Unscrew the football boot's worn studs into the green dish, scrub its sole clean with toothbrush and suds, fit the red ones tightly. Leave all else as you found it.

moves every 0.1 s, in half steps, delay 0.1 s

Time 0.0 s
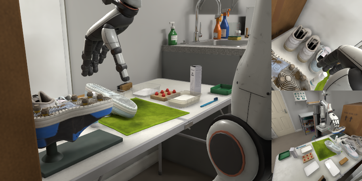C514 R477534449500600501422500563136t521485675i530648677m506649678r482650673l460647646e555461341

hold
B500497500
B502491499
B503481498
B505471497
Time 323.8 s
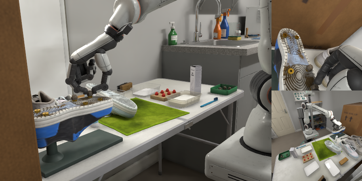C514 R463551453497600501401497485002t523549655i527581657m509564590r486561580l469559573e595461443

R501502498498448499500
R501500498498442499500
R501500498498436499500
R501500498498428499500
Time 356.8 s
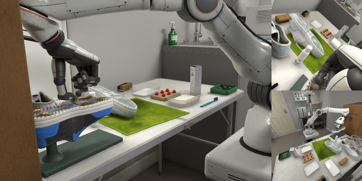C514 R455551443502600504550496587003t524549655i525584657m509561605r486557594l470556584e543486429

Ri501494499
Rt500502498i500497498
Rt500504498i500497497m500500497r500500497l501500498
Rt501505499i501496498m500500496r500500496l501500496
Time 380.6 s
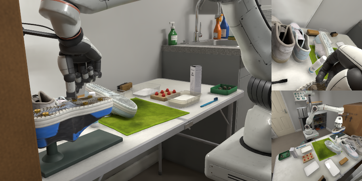C514 R455550443499600504511496599008t524545654i525588656m509562605r486557594l470556585e557474430

R501506498499556497500
R501504498499530497500
hold
hold
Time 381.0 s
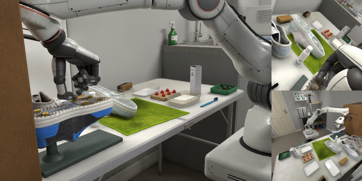C514 R455551443501600504549496587008t524545654i525588656m509562605r486557594l470556585e543485429

hold
Rt500504500i500496500
R502498501t500505500i500495500
Ri500495500
Rt500498500i500495500
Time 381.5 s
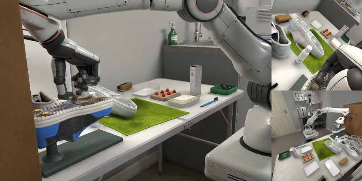C514 R455551443502600504550496587004t524548655i525586657m509562605r486557594l470556585e543486429

Ri500495500
Ri501495500
Rt501503499i501498498m500500499
Rt501505499i501497498m500500497r500500497l500500497
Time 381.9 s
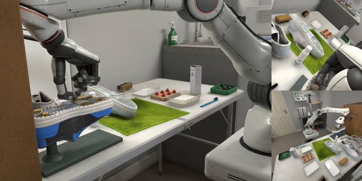C514 R455551443502600504550496587003t524547654i526581657m509561605r486557594l470556585e543486429

Rt501505499i501496498m500500496r500500496l500500496
Rm500500496r500500496
R502500501500490500500t500505498i500495497m500500496r500501496l501501497
R503500502500468500500t500506498i500494497m500500496r500501496l501501497
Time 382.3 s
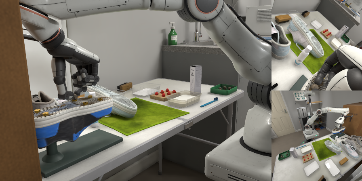C514 R455551443502600504549496587002t524548655i526582657m509562600r486557589l470556581e543486429

R503500502500446500500t501506498m500500496r500501496l500501497
R502500504499430502500t500507498i501493497m500500496r500501497l500501497
R502500504499422502500t500508497m500501496r500501497l500501497
R502500504500418500500i502492496m500501497r499501497
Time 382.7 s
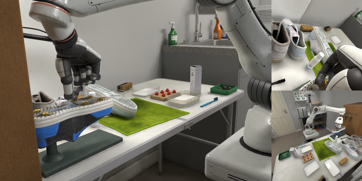C514 R455551443500600504508496600002t524548655i526582657m509562595r486558585l470558576e554476430

R501500503500414500500t501509496i502491496m500501497r499501497l500501498
R501500503499412502500
R501500503499410502500m500501497r500502498l500501498
R501500503499410502500
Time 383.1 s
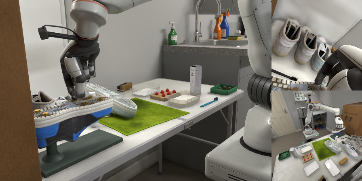C514 R454551444499600503439497579003t525548655i526581657m509563591r486560581l469559574e578464437

R502500501498416503500
R502500501498428503500
R503500499499440502500r500501499
R503500499499450502500
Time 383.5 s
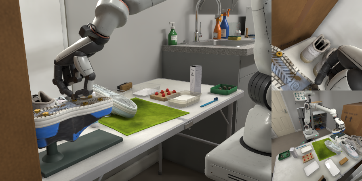C514 R453551444498600502406497535003t525549655i526582657m509564590r486561580l469559573e588462441

R503502499499454502500
R503502499497460501500
R503500499497462501500
R503500499497462501500
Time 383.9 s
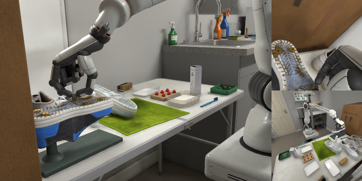C514 R453551444497600501400497503003t525549655i526582657m509564590r486561580l469559573e588462442

R503500499497464501500
R503502499498462499500
R503502499500458500500
R504502498498454499500
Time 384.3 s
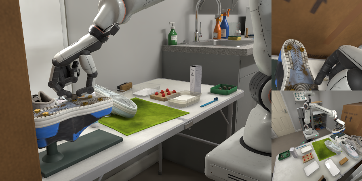C514 R453551444497600501402497478003t525549655i526582657m509564590r486561580l469559573e586462443

R504500498498448499500
R504500498497442501500
R502502497497436501500
R502502497497430498500
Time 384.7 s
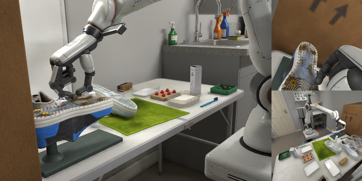C514 R453551444496600500419497442003t525549655i526582657m509564590r486561580l469559573e579464446

R502500497498424496500
R504500498498418496500
R504500498498418499500
R504500498499424497500
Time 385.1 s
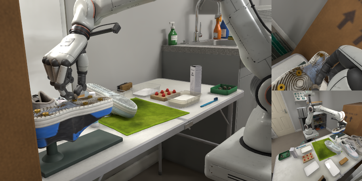C514 R452551443498600498465498407003t525549655i526582657m509564590r486561580l469559573e562471452

R504500498498436496500
R504500498498464496500
Rt499509495m500500499
hold
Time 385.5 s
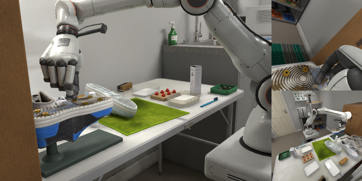C514 R452551442499600497502497400003t525549655i526582657m509564589r486561580l469559573e548481454

R504500500
Rt500507497i501493497
Rt500502499i500498499
R504498500500506500500t501499500i500501500
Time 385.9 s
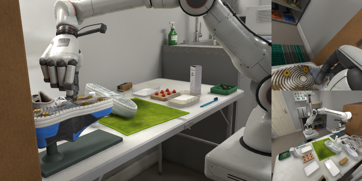C514 R453551442500600497501497400003t524548655i526582657m509564589r486561580l469559573e548482454

R503492502500530500500t501498500i500502500
R503488502500556500500t501498500i500503500
R503488502502576501500t500496500i499506500m500499504r500499502l500499502
R502492504501584503500t500498500m500498509r500497505l501497504
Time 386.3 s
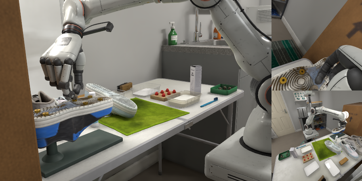C514 R453550443500600498465498406007t524546655i526585657m509563590r486561580l469559573e559473453

R504494505501584503500m500497510r500495506l500499504
R505496503502580504500m500500509r500498508l501498507
R504496500501572505500m500501507
R504496500501566505500m500500503r500501505l500501504
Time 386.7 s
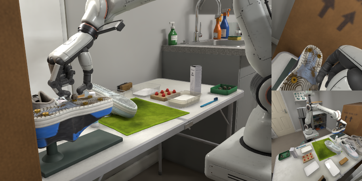C514 R453550443499600498423498437009t524545655i525588657m509561601r486557589l469556580e573466449

R503496502502560504500m500500503r500500503l501500503
R503496502503554502500r500500503l501500502
R504496500503548502500
R503494499502544504500l500499501
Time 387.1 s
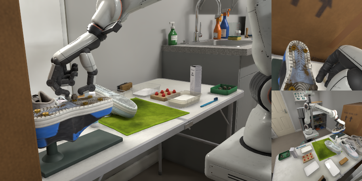C514 R453550444498600499402498480009t524545655i525589657m509562605r486557593l470556584e586462444

R503494499502540504500
R503496499502540501500
R503498499502540501500
R502498501502540501500
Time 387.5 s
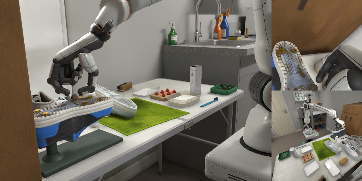C514 R453549444497600500400497506009t524545655i525589657m509562605r486557594l469555584e589461442

R503498502503542499500
R504498500503546499500
R503496499502554501500
R503496499502562501500
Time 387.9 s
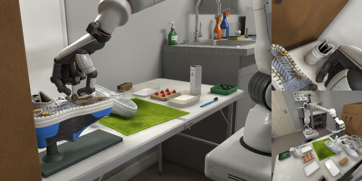C514 R454550444497600501408497539009t524545655i525589657m509562605r486557594l469555584e589461441

R503500499503576499500
R503504499503586499500
R501506498503584499500
R501506498504574498500
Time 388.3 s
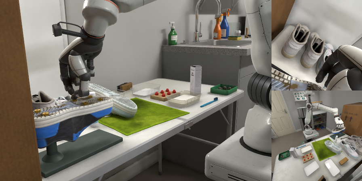C514 R454550444497600502445496583009t524545655i525589657m509562605r486557594l469555584e580464437

R501504498502548497500
hold
R503498499501502498500
hold
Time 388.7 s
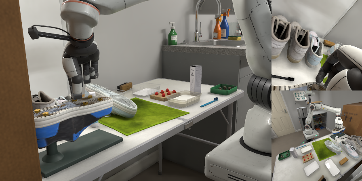C514 R455551443499600504471496595009t524545655i525589657m509562605r486557594l469555584e569468433

Rt500502500i500497500
Rt500505500i500494500
Ri501494500
Rt500503500i501494499
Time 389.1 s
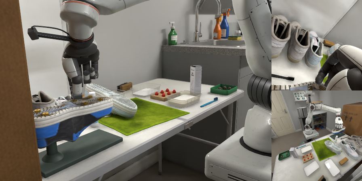C514 R454551443499600504470496595003t524549655i525584657m509562605r486557594l469555584e569468433

Rt500503500i501494499
R502498501i500499500
Rt500500499i500498499
Rt501502498i501496497m500500497r500500497l501501497
R502500501500496500500m500500495r500500496l501501496
R502498501500472500500t501503499i501495498r500500496
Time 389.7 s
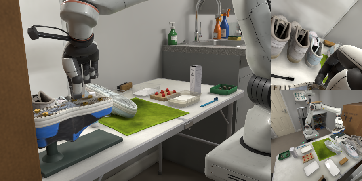C514 R454551443499600504470496595001t524550654i526582657m509562604r486557593l470555584e569468433

R499498502500442500500m500500496r500500496l500501497
R499498502499422502500t500504499i500494498m500500496r500501496l500501497
R499498502499414502500t500505498m500500496r500501496l500501497
R502500501499420502500t500506498i501494497m500500496r499501496l500501497
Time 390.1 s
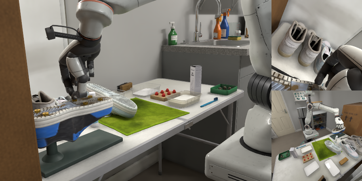C514 R454551444499600503438496578001t524549655i526581657m509562598r486558587l470557579e579464437

R502500501499432502500i502493497m500500496r499501496l500501497
R502500501497440501500t501507497m500501496l500501497
R502500501497448501500i501492496m500501497r500501497l500501497
R502500501499454502500m500501497r500502497
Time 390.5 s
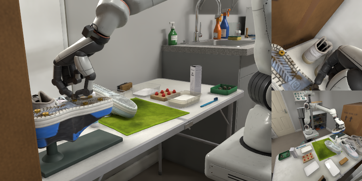C514 R453551444498600502406497534001t524550655i526581657m509562593r486559583l469558575e588462441

R502500501499458502500
R502500501497462501500
R502500501497462501500
R502500501497460501500
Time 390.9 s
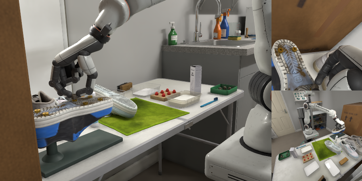C514 R453551444497600502400497502001t524550655i526581657m509563590r486560580l469559573e588462442

R500500500497458501500
R501500498497456501500
R501500498498450499500
R501500498498444499500
